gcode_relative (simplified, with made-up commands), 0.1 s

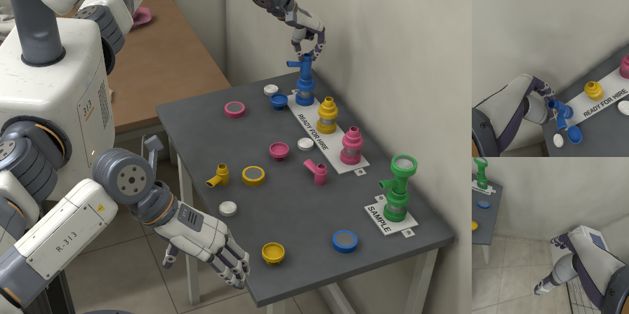R 400 -330 320, 0 0 -100, 100 0 0, 96, tips 15 -12 123, 21 106 124, 4 106 125, -13 107 122, -28 104 102. L 513 514 175, 0 -1 -100, -90 -44 0, 14, tips 15 -30 124, 24 -59 125, 6 -60 125, -10 -41 57, -22 -41 51. Base. Camera 561 -1046 1186, -11 74 -66, 99 14 -1

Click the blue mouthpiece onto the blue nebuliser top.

T2 G91 G1 X-0.6 Y5.2 Z-5.6 A0.0 B0.2 C0.5 S0.0
